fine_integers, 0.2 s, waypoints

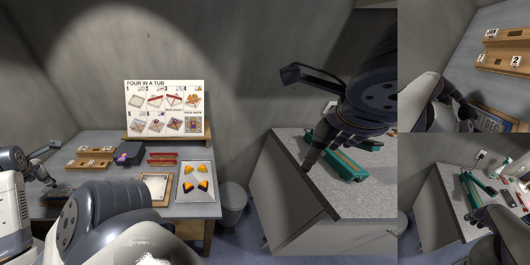R 449 42 331, 0 0 -100, 100 0 0, 96, tips 15 -12 123, 21 106 124, 4 106 125, -13 107 122, -28 104 102. L -103 657 108, 0 0 -100, 16 -99 0, 9, tips 15 -30 124, 15 -65 125, 7 -43 65, -10 -41 58, -22 -41 52. Base. Camera 109 63 549, 55 59 -60, 73 -68 0
44933,4221,33063,-22218,-22199,2,9600,1493,-1201,12307,2112,10563,12425,394,10632,12533,-1255,10667,12163,-2812,10436,10223,-10293,65651,10848,-31280,-2540,-17,905,1528,-3032,12394,1489,-6533,12497,672,-4340,6489,-991,-4070,5763,-2169,-4094,5242,0,0,0

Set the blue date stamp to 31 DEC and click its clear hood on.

44942,4280,33057,-22219,-22201,5,9600,1492,-1200,12307,2112,10562,12425,393,10631,12533,-1256,10666,12164,-2812,10435,10223,-10585,65166,10207,-31271,-2679,-56,0,1931,-6218,10972,2156,-3315,11014,671,-4442,6311,-995,-4126,5700,-2167,-4192,5057,-2,-2,-2
